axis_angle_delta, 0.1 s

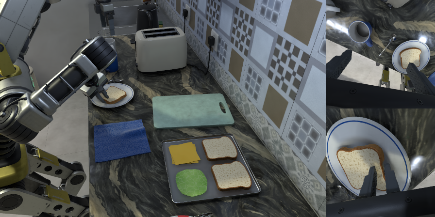R 366 73 27, 35 14 -93, -86 -35 -38, 16. L 487 272 263, 0 0 -100, 0 -100 0, 110. Base. Camera 143 -919 718, 37 70 -61, 88 -48 -1

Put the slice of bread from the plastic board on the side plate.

right position: -0.3 -0.1 0.4; rotation: -0.44 0.87 0.22 0.2; gripper: 1.9
left position: 0.0 0.0 0.0
base: 0.0 0.0 0.0
